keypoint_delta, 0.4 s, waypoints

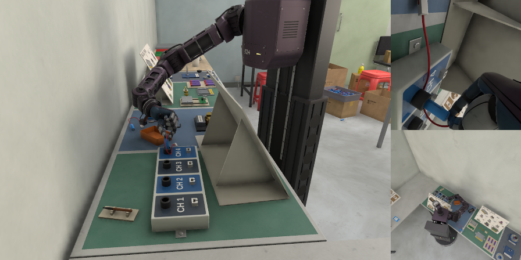R -89 368 765, 5 34 -94, 99 7 8, 0, tips 9 35 102, 14 43 104, 5 38 54, -9 35 48, -18 34 44. Base. Camera 460, 0 41 91, 100 0 0

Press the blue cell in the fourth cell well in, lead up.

R500497500495502500505502500t504489502i499512501m500497505r500500503l500499505
